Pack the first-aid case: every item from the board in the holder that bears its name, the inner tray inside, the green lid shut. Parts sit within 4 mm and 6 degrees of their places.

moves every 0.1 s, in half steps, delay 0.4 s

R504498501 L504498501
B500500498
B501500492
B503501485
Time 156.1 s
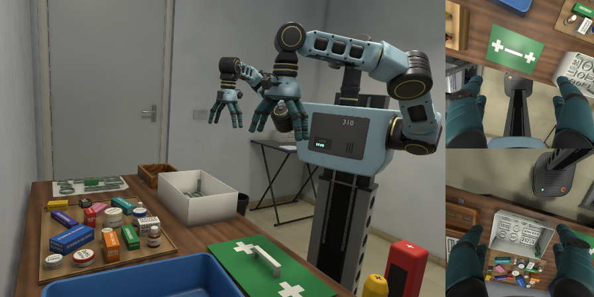C511 R503528533500600500574500433112t519434631i519566631m481566631r481434631e545482597 L535520426500600500426500567112t519566631i519434631m481434631r481566631e610480426

L502500500 B505501477
B506501469
B507501462
B508502455
B509502449
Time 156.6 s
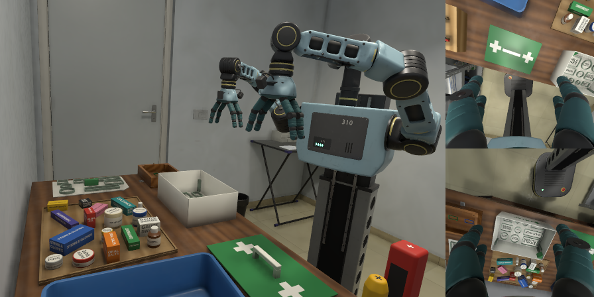C511 R504527536500600500572500431112t519434631i519566631m481566631r481434631e546482598 L532520429500600500428500569112t519566631i519434631m481434631r481566631e608480426

B510502443
B512502437
B513502432
B513502429
B513502425
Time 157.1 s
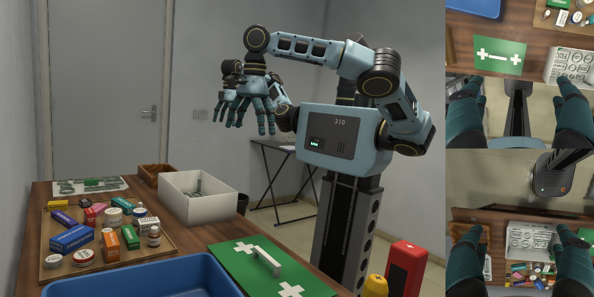C511 R506527552500600500560500420112t519434631i519566631m481566631r481434631e558482605 L516520441500600500440500580112t519566631i519434631m481434631r481566631e592480426

B514503422
B515503420
B515502419
B515502418
B515503418
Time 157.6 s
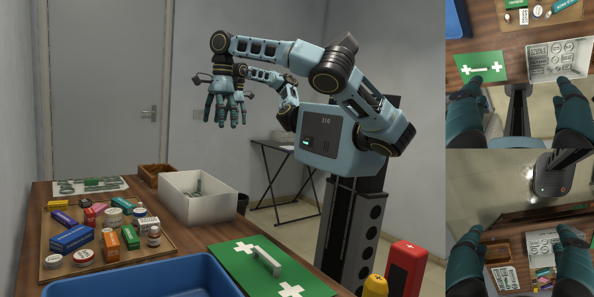C511 R516527575500600500536500407112t519434631i519566631m481566631r481434631e579483613 L495520466500600500464500593112t519566631i519434631m481434631r481566631e565480431

B515503418
R503498497 B515502420
B515502423
B514502426
B513502429
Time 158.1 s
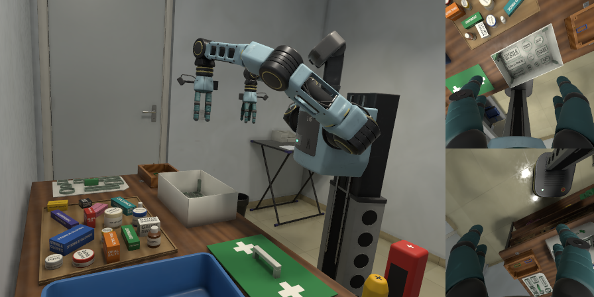C511 R534528598500600500505500400112t519434631i519566631m481566631r481434631e606483614 L481520500500600500495500600112t519566631i519434631m481434631r481566631e537480445

B512502434
B511502439
B510502444
B509502450
B508502457
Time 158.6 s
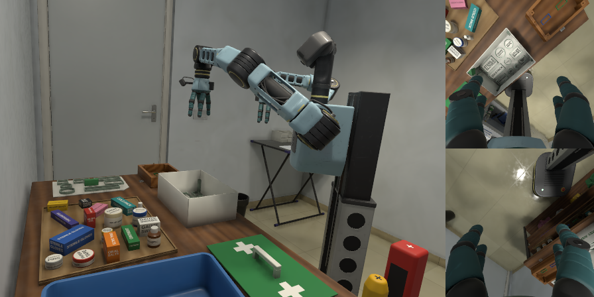C511 R556528614500600500477500403112t519434631i519566631m481566631r481434631e630482608 L478520535500600500523500597112t519566631i519434631m481434631r481566631e515480466

B507502463
B505501470
B504501478
B502500487
B501500494
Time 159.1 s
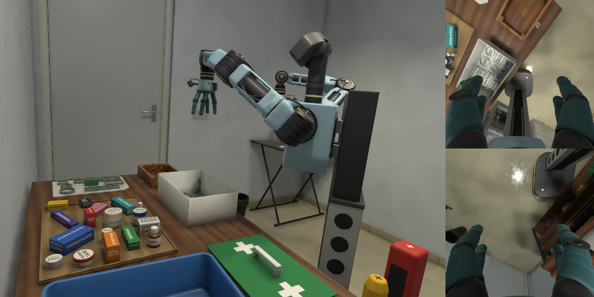C511 R573528620500600500458500409112t519434631i519566631m481566631r481434631e646482600 L481520557500600500542500591112t519566631i519434631m481434631r481566631e504480484

hold
hold
L491504475498492500500t500497500i500504500m500504500r500496500
L481508450498482500500t500488500i500512500m500512500r500488500
L467516420496466499500t500488500i500512500m500512500r500488500
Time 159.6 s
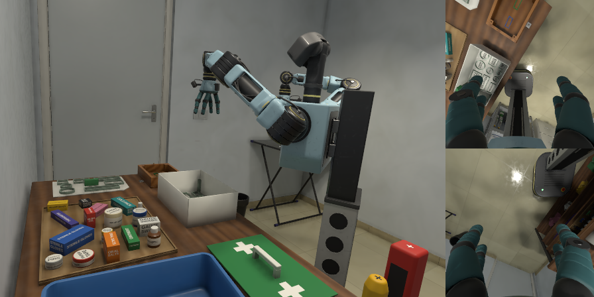C511 R579528621500600500453500412112t519434631i519566631m481566631r481434631e651482596 L483520564500600500547500588112t519566631i519434631m481434631r481566631e501480491

L456526397492454498500t500489500i500511500m500511500r500489500
L448538381490440500500t500489500i500511500m500511500r500489500
L444546372488428499500t500489500i500511500m500511500r500489500e474496408
L442550369485420501500t500489500i500511500m500511500r500489500e482498412
L444554372483416502500t500489500i500511500m500511500r500489500e486502419
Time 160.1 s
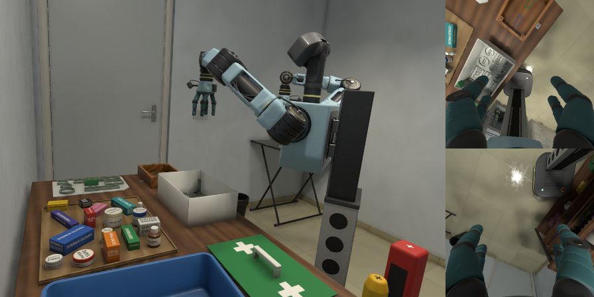C511 R579528621500600500453500412112t519434631i519566631m481566631r481434631e651482596 L479522556500600498535502594094t519555631i519444631m481444631r481556631e498478485

L447554377483414504500t500490500i500511500m500511500r500489500e490506428
L448556379482414506500t500497500i500505500m500505500r500495500e491510434
L449558383482414508500t500489499i500517498m500517498r500483498e486522437
L451560386479414510500t500497499i500504499m500504499r500496499e479538440
L450562388479414512500t500488498i500516497m500516497r500484497e479546442
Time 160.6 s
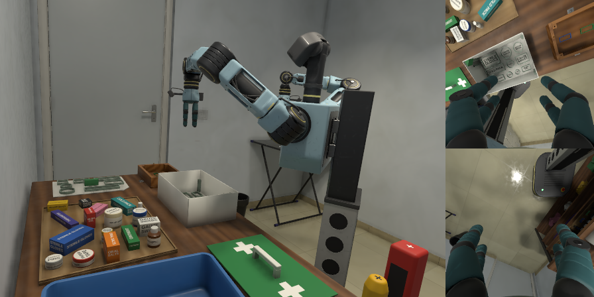C511 R579527621500600500453500412112t519434631i519566631m481566631r481434631e651483596 L467532529503599490480510597064t519539631i519459631m481459631r481541631e493478464

L450566390478414513500t500503500i500496500m500496500r500504500e480552444
L450570388480416516500e482554445
L452576388477416517500e485556449
L452582388477418519500e487560452
L452588390477420521500e489562458
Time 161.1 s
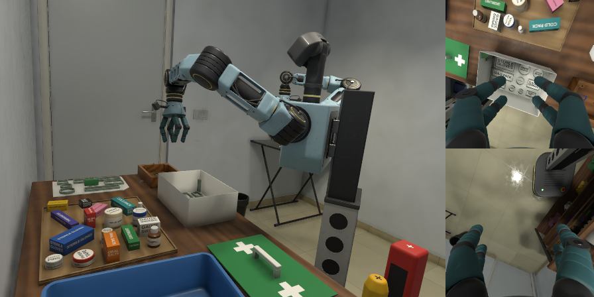C511 R579527621500600500453500412112t519434631i519566631m481566631r481434631e651483596 L456545504507598480425518563039t519528630i519473630m481473630r481527630e489483449

L456590399479430520500e490564463
L461588411481438518500
L470580427486452517500
L476572445489462514500e494544488
L482558461491474510500e496538493
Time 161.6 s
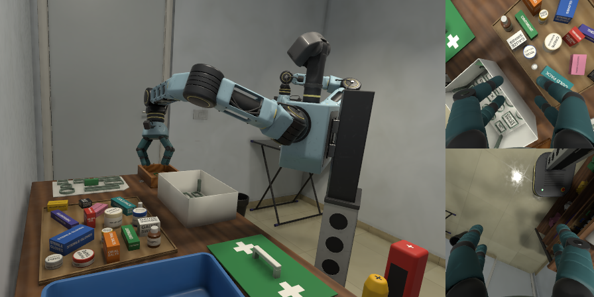C511 R579527621500600500453500412112t519434631i519566631m481566631r481434631e651483596 L445563480510595470401512505051t519534631i519467631m481467631r481533631e486496438

L488544473494482507500
L495526485497490505500
L500512492
hold
hold
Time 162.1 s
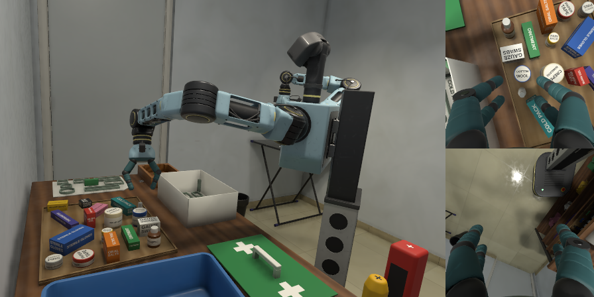C511 R579527621500600500453500412112t519434631i519566631m481566631r481434631e651483596 L439579467512593465404502473051t519534631i519467631m481466631r481534631e485506434

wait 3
L502498500
hold
hold
L502516499
L503534495
L502552492498498500500
L502560490e495534503
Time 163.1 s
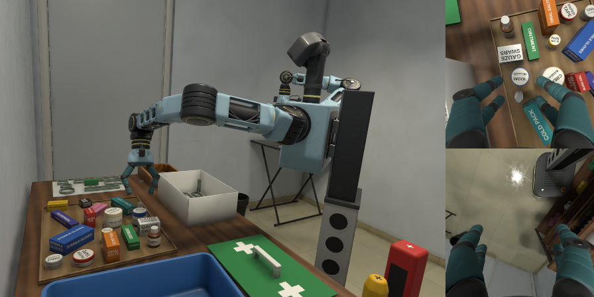C511 R579527621500600500453500412112t519434631i519566631m481566631r481434631e651483596 L439581466511593465405500470051t519534631i519467631m481466631r481534631e484508433

L502558492
L503552495
L503540497
L502528499t500494500i500506500m500506500r500494500
L502516500t500499500i500502500m500502500r500498500
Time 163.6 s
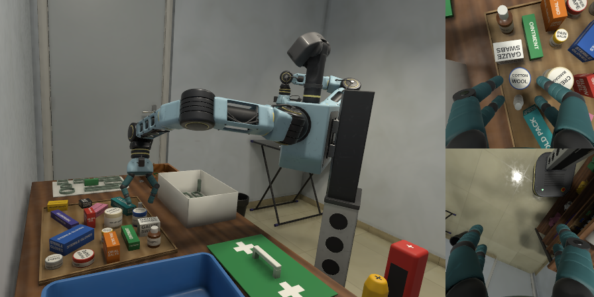C511 R579527621500600500453500412112t519434631i519566631m481566631r481434631e651483596 L439590465512592464405500469051t519534631i519467631m481466631r481534631e484511434

Lt500493499i500510499m500510499r500490499
Lt500495500i500505500m500505500r500495500
hold
Lt500501501i500499501m500504501r500496501
Lt500498500i500504500m500503500r500497500
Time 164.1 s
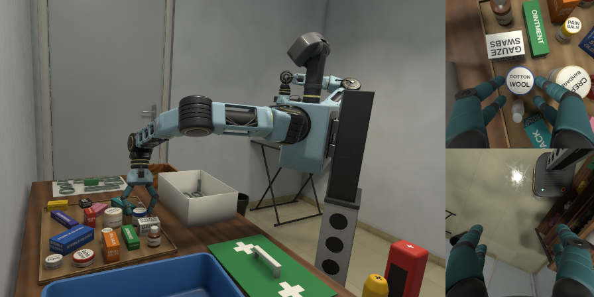C511 R579527621500600500453500412112t519434631i519566631m481566631r481434631e651483596 L439598464512592464405500469045t519531631i519469631m481469631r481531631e483516435

Lt500492498i500514497m500512497r500488497
Lt500485496i500523493m500520493r500481493
Lt500483495i500526491m500521492r500479492
L500494498t500482495i500527491m500516494r500483494
L500474498t500481495i500527491r500491497
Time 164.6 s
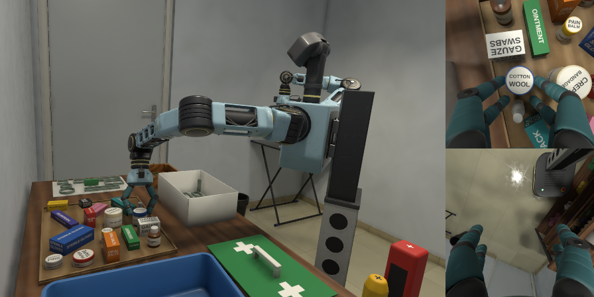C511 R579527621500600500453500412112t519434631i519566631m481566631r481434631e651483596 L439598465512592464405500469041t519529631i519471631m481476631r481524631e483516435

L502450500502504500500t500483495i500526491m500504499r500496499
L505420505507522497500t500484496i500525492m500503499r500497499
L507398512514544495500t500486496i500523493m500501500r500499500
L514390526518564494500t500487497i500521494m500499500r500501500
L521396542520576494500i500520495m500499501r500502501
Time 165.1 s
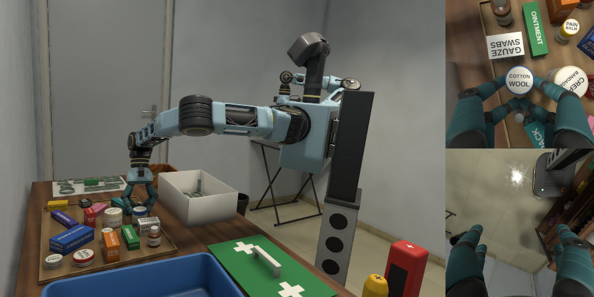C511 R579527621500600500453500412112t519434631i519566631m481566631r481434631e651483596 L439595464512593464405500469037t519526631i519473631m481494625r481506625e483515435

L526408555520582494500t500489498i500519495m500498501r500502501
L528422564517584496500r500502501
L531436571515586499500i500519495e507476496
L532448573512586501500i500518495m500498500
L535460578510586502500t500490498i500517496m500498501r500502501
